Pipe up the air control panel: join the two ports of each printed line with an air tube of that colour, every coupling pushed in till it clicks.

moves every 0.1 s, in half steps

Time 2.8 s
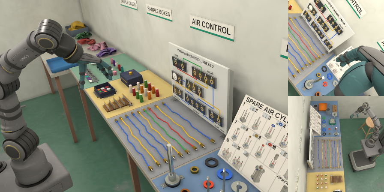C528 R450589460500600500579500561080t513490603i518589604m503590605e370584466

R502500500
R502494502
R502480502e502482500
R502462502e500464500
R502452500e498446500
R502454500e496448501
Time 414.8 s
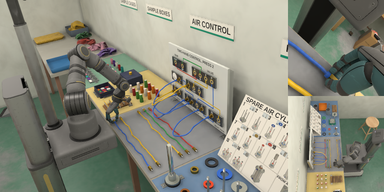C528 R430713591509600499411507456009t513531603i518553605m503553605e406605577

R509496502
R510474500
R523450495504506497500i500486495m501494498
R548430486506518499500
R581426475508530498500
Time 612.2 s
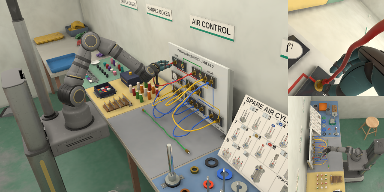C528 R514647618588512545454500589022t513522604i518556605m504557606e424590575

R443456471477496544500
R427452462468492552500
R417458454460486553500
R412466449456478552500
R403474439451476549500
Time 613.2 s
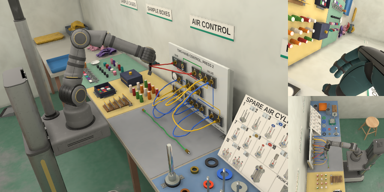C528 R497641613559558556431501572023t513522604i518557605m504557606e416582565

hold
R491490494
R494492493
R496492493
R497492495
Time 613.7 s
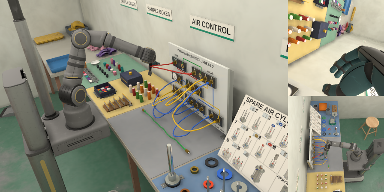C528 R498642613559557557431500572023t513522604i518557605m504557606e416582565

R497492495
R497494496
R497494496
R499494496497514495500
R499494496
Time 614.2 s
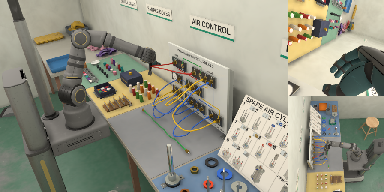C528 R498642613561557555432501574023t513522604i518557605m504557606e416582565

R499496496
R504494499498514492500
R515488505505516485500
R529480510512520477500
R538476516517522472500
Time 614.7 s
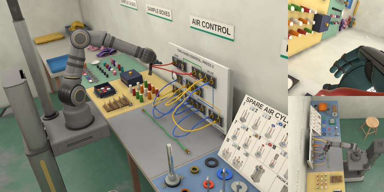C528 R501641614567552554436502577023t513522604i518557605m504557606e416582565

R545476521520522469500
R548476525522520467500
R548476523522520467500
R547476521522520467500
R545476519522518467500
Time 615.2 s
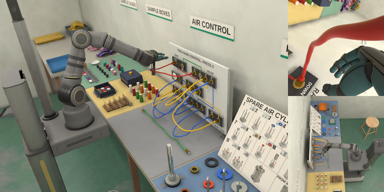C528 R511635619582528550448503585023t513522604i518557605m504557606e417583567

R545476519524518466500
R543476518524516466500
R540476516522516467500
R533480513519514472500
R522486508512510481500
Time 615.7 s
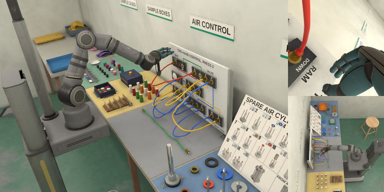C528 R519629622591501542458500591023t513522604i518557605m504557606e421586571

hold
hold
R502500500
hold
hold
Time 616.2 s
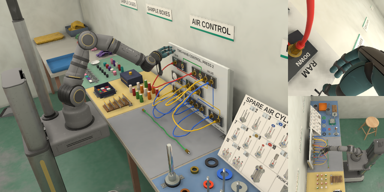C528 R521628623592496540460499592023t513522604i518557605m504557606e422587572

hold
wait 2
R498496498498500502500t500499500
R486486493495500513500t500502500i500499500m500498499
R468472486488498529500t501509499i500494499m500496499
R448460474481496545500t500502500i500498500m500499499
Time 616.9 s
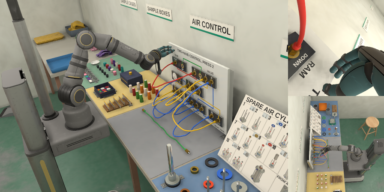C528 R519627622592502540460499592020t513524604i518556605m504556605e419585570

R433452465473494555500t500498500i500501500m500501500
R421456455467488556500
R414462451461482555500t500497501
R409474446458476552500
R404482445455472550500
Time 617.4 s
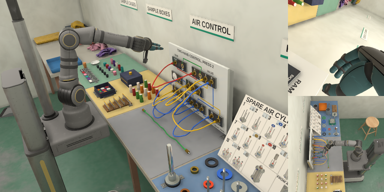C528 R502620614579544543451503587022t513522604i518557605m504556605e406577552

R403488445453470551500
R403490445453468551500
R403490445453466551500
R401492445453466551500
R399492448455464548500
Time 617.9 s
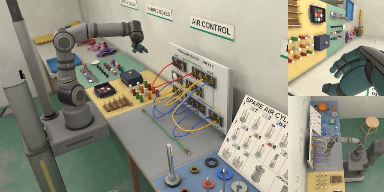C528 R482619603550578537432509572022t513522605i518557605m504556605e403576547

R399494450455464548500
R402502453455462548500
R405516459455460546500
R415548473458454542500
R426580487464448534500
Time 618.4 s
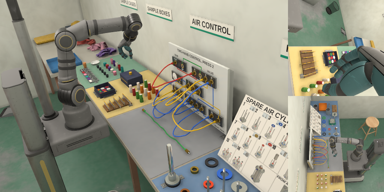C528 R461621593515597517414505550022t513522605i518557605m504556605e405576549

R446616505472446522500
R465636518480446512500e523516571
R479648525487448505500
R484652530491450504500
R488652529492450502500
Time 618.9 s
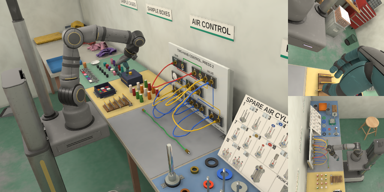C528 R453648595501600505401501515022t513522605i518557605m504556605e409579563

R492652530492450502500
R503650532494450499500
R520646537494450499500
R546638541496452501500
R567628545498456500500
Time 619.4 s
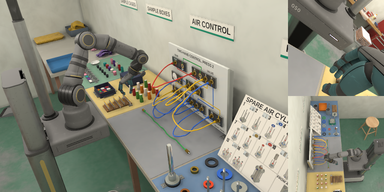C528 R454678602500600500402500479022t513522605i518557605m504556605e418592583

R581616546500460500500
R587604545502462498500
R580586538502468498500e552614544
R566566531502474498500e540598533
R541540520e521564520
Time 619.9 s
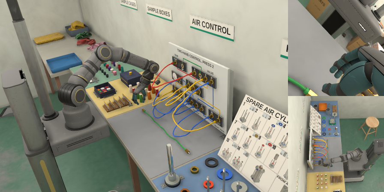C528 R469699611499600499411499455022t513522605i518557605m504556605e431616595

R522518510
R509504502502498500500
hold
hold
hold
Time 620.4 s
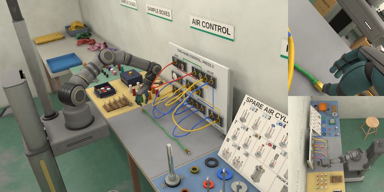C528 R472702613499600500412499452022t513522605i518557605m504556605e432620596

R500518500499502494500
R498538502496502489500e487518517
R498556502496502489500e484532522
R500558502496502491500e490538521
R502552500
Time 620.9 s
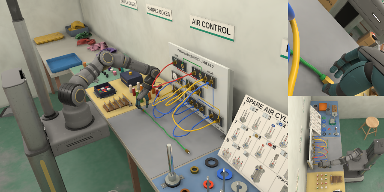C528 R472710613505600497412503453022t513522605i518557605m504556605e431624599

R502540500
R502526498
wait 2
Ri500500501
Rm500501502
Rm500502502
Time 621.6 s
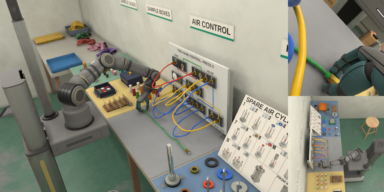C528 R472713613505600497412503453021t513522605i518556605m504555605e431627599

Rt500506500i500496500m500497501
Ri500495500m500496501
Rt500506500i500495500
Rt500504500i500494500m500496501
Rt500501499i500496499m500497500
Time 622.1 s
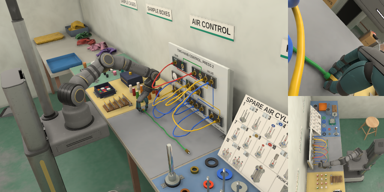C528 R472713613505600497412503453013t513527605i518553606m504553606e431627599

R506510501t500508497i500494498m500498499
Rt501515495i499490496m500496498
Rt502520493i499488496m500494498
Rt502517494m500493498
Ri500487496
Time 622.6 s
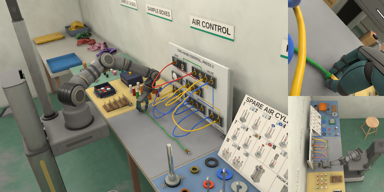C528 R472713613505600497412503453010t513531604i517553606m503553605e431627599

hold
Ri500486495
hold
hold
R504484499
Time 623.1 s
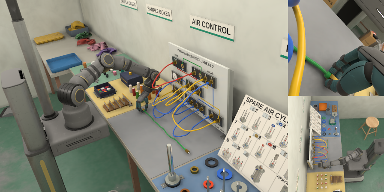C528 R472713613505600497412503453009t513530604i518552605m503553605e431627599

R498462492502504498500
R480442472502518500500
R456436446504536499500t502517493
R440438427504550501500
R435438424507558503500
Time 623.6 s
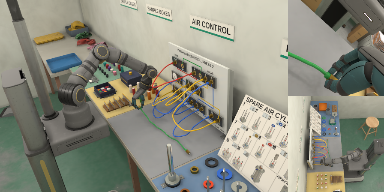C528 R466703605506600498404505471009t513530604i519551605m504552605e426614597

R446418440507556503500
R463394461509550504500
R483374487509542502500
R499364506509534502500
R508362517509528502500
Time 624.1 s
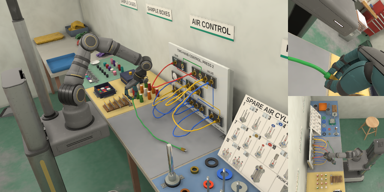C528 R460680600505600503400505503009t513530604i519551605m504552605e419595586

R512360520509524502500
R513360522508522500500
R513360522508524500500
R513364522510524500500
R512368520510522500500
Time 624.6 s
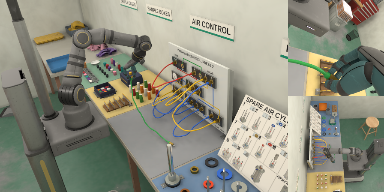C528 R462655604506600508402504519009t513530604i519551605m504552605e414586576

R512386518508518500500
R509408514506516501500
R506442509
hold
hold
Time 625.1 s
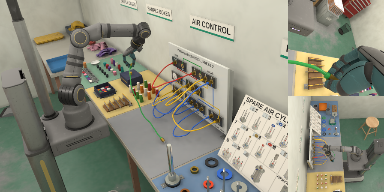C528 R464637607507599511404503529009t513530604i519551605m504552605e413584572

hold
hold
hold
hold
R502500500
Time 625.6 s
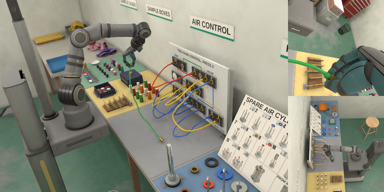C528 R464637607506599512404503529009t513530604i519551605m504552605e413584572

hold
hold
R502500500
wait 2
B500496500
B500483500
R502500498 B501466500
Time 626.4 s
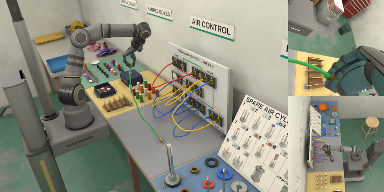C528 R464638606507599511404503528009t513530604i519551605m504552605e414584571

B501452500
B502448500
B501453499
Rt503518494i498488496m500494498 B501466499
B500483500
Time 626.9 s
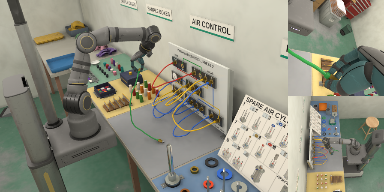C528 R476638585506599512404503529009t513530604i518551605m503552605e425584551

hold
hold
hold
hold
hold
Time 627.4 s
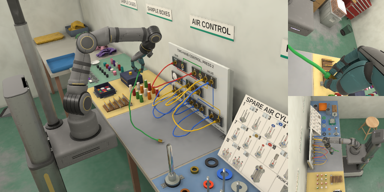C528 R476638585506599512404503529009t514529605i517551605m503550604e426584550

hold
hold
R520500506502510500500
R540500514505522497500
R567502525509536496500
